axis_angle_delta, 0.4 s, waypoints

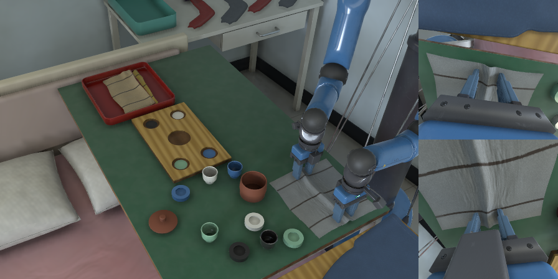R 425 62 14, 0 0 -100, 100 3 0, 40. L 420 262 14, 0 0 -100, 100 2 0, 41. Base. Camera 1203 822 1097, -36 -65 -67, -88 47 2

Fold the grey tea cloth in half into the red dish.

right position: 0.0 0.0 -0.2; rotation: 0.75 -0.57 -0.33 0.1; gripper: 3.4
left position: 0.0 0.0 -0.2; rotation: -0.99 0.11 0.00 0.5; gripper: 3.3
base: 0.0 0.0 0.0
